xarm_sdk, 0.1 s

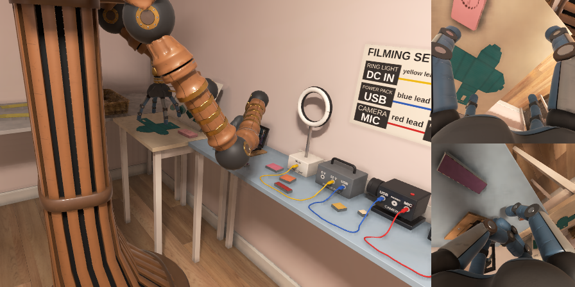R 582 137 53, -9 45 -89, -16 87 46, 0, tips 0 33 117, 20 0 179, 0 -6 152, -20 0 179. L 348 551 108, 0 0 -100, 0 -100 0, 195, tips 0 110 179, 110 0 179, 0 -110 179, -110 0 179. Camera -146 -1084 599, 43 83 -35, 90 -44 5
right.set_servo_cartesian([581.5, 137.0, 52.6, 152.9, -0.1, -169.3])
right.set_gripper_position(0)
right.move_thumb(0.0, 33.3, 117.3)
right.move_index(19.8, 0.0, 179.0)
right.move_middle(0.0, -6.0, 151.9)
right.move_ring(-19.8, 0.0, 179.0)
left.set_servo_cartesian([348.1, 551.3, 108.0, 180.0, 0.1, 0.0])
left.set_gripper_position(850)
left.move_thumb(0.0, 109.8, 178.8)
left.move_index(109.8, 0.0, 178.8)
left.move_middle(0.0, -109.8, 178.8)
left.move_ring(-109.8, 0.0, 178.8)

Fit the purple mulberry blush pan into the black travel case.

right.set_servo_cartesian([581.6, 130.8, 60.6, 153.6, 0.1, -169.3])
right.set_gripper_position(2)
right.move_thumb(0.0, 34.3, 119.3)
right.move_index(19.6, 0.0, 179.0)
right.move_middle(0.0, -14.4, 144.9)
right.move_ring(-19.6, 0.0, 179.0)
left.set_servo_cartesian([348.1, 551.3, 107.9, 180.0, 0.1, 0.0])
